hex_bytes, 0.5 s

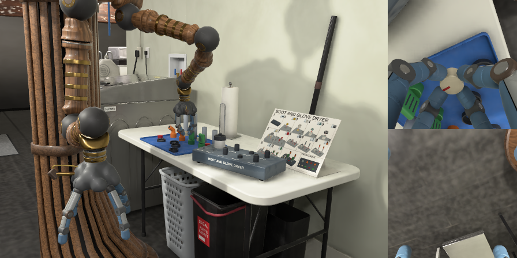R -260 455 901, 0 100 0, 58 0 82, 195, tips 0 -110 179, 109 0 179, 0 109 179, -109 0 179. L -37 413 1919, 5 99 11, -62 11 -78, 25, tips 0 22 178, 23 0 178, 0 -22 178, -21 0 178. Base. Camera 547, 0 20 98, 100 -2 0

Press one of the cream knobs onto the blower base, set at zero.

7FE7FC803800800800000800800800800800800800800800800800800D899C57CA7E57FE7AEF35800800800800800800800800800800800800800800800
